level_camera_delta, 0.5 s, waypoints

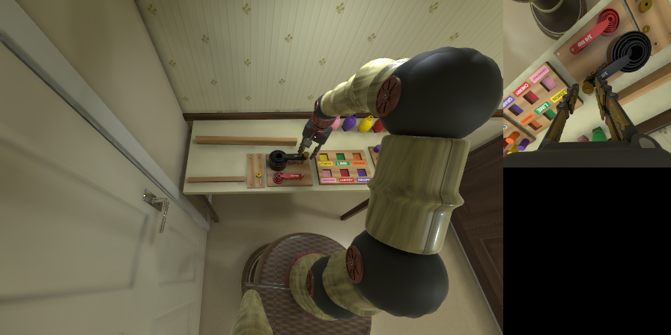R 243 759 466, 0 100 -1, -83 0 55, 36. Camera 866, 0 89 46, 100 0 0

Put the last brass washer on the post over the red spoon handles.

R481480500500498499540
